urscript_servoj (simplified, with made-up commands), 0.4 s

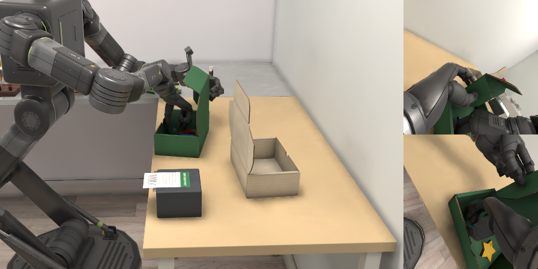R joints 73 24 -93 105 50 -66 49, 413 15 830, -13 -10 -99, 76 62 -17, 19, tips 15 29 124, 23 64 126, 6 62 125, -10 40 66, -22 39 60. L joints 24 34 -31 95 108 -28 20, 513 66 948, -2 -100 -7, -100 2 0, 25, tips 16 -29 123, 23 -69 125, 6 -69 124, -10 -41 60, -22 -40 55. Torso joints 296. Base. Camera 669 -1444 1455, -10 91 -40, 99 11 1
right: servoj([1.2742, 0.4190, -1.6172, 1.8405, 0.8702, -1.1446, 0.8550])
right: rq_move(206)
right: set_thumb([0.015, 0.029, 0.124])
right: set_index([0.023, 0.064, 0.126])
right: set_middle([0.006, 0.062, 0.125])
right: set_ring([-0.010, 0.040, 0.066])
right: set_little([-0.022, 0.039, 0.060])
left: servoj([0.4220, 0.5853, -0.5383, 1.6589, 1.8920, -0.4804, 0.3443])
left: rq_move(188)
left: set_thumb([0.016, -0.029, 0.123])
left: set_index([0.023, -0.069, 0.125])
left: set_middle([0.006, -0.069, 0.124])
left: set_ring([-0.010, -0.041, 0.060])
left: set_little([-0.022, -0.040, 0.055])
set_torso([0.296])
set_base([0.000, 0.000, 0.0000])

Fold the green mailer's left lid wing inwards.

right: servoj([1.2683, 0.4190, -1.6212, 1.8326, 0.8728, -1.1387, 0.8509])
right: rq_move(186)
right: set_index([0.024, 0.065, 0.125])
right: set_middle([0.007, 0.076, 0.130])
right: set_little([-0.021, 0.039, 0.059])
left: servoj([0.4001, 0.5998, -0.4982, 1.6570, 1.9299, -0.5204, 0.3095])
left: rq_move(106)
left: set_thumb([0.015, -0.006, 0.123])
left: set_index([0.023, -0.077, 0.125])
left: set_middle([0.006, -0.078, 0.125])
left: set_ring([-0.010, -0.040, 0.065])
left: set_little([-0.022, -0.040, 0.057])
set_base([0.000, 0.000, -0.0001])
